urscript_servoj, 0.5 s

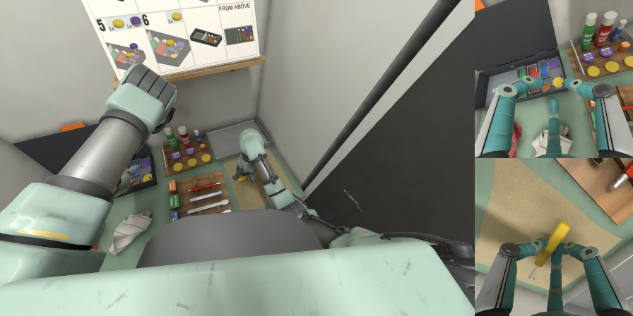R joints 24 -3 -22 92 72 -153 69, 462 -83 862, 0 0 -100, 94 33 0, 10, tips 0 -20 146, 5 8 143, -5 8 142. L joints 94 -14 140 140 26 -109 7, 430 368 1015, 74 20 -65, 42 -89 20, 39, tips 0 28 147, 24 -14 146, -24 -14 146. Torso joints 508. Base. Head -5 55. Camera 98 -6 1532, 57 -5 -82, -9 -100 0
servoj([0.4224, -0.0437, -0.3830, 1.5979, 1.2541, -2.6684, 1.2041]) # right
rq_move(237) # right
set_thumb([0.000, -0.020, 0.146]) # right
set_index([0.005, 0.008, 0.143]) # right
set_middle([-0.005, 0.008, 0.142]) # right
servoj([1.6340, -0.2427, 2.4423, 2.4500, 0.4490, -1.9050, 0.1180]) # left
rq_move(184) # left
set_thumb([0.000, 0.028, 0.147]) # left
set_index([0.024, -0.014, 0.146]) # left
set_middle([-0.024, -0.014, 0.146]) # left
set_torso([0.508])
set_base([0.000, 0.000, 0.0000])
set_head([-0.0870, 0.9586])

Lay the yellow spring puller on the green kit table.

servoj([0.3471, -0.0091, -0.2745, 1.6566, 1.1949, -2.6481, 1.1221]) # right
rq_move(232) # right
set_thumb([0.000, 0.007, 0.131]) # right
set_index([-0.016, -0.009, 0.123]) # right
set_middle([0.016, -0.009, 0.123]) # right
servoj([1.6320, -0.2431, 2.4427, 2.4472, 0.4498, -1.9028, 0.1177]) # left
set_torso([0.509])
set_base([0.000, 0.000, 0.0003])
